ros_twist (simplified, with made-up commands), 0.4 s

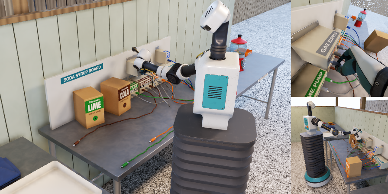R 479 -727 207, 35 -18 -92, -45 -89 0, 3, tips 15 34 124, 16 60 125, 7 45 62, -10 43 56, -22 42 51. Base. Camera -5 1319 1053, 20 -87 -44, -97 -23 1

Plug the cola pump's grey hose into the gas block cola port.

twist: {linear: {x: 0.018, y: -0.006, z: 0.000}, angular: {x: -0.01, y: 0.01, z: -0.13}}
gripper: {position: 0.000}
thumb: {thumb_x: 0.003, thumb_y: 0.011, thumb_z: -0.006}
index: {index_x: 0.003, index_y: -0.011, index_z: -0.005}
middle: {middle_x: 0.000, middle_y: 0.000, middle_z: 0.000}
ring: {ring_x: 0.000, ring_y: 0.000, ring_z: 0.000}
little: {little_x: 0.000, little_y: 0.000, little_z: 0.000}
cmd_vel: {linear: {x: 0.000, y: 0.000}, angular: {z: 0.000}}
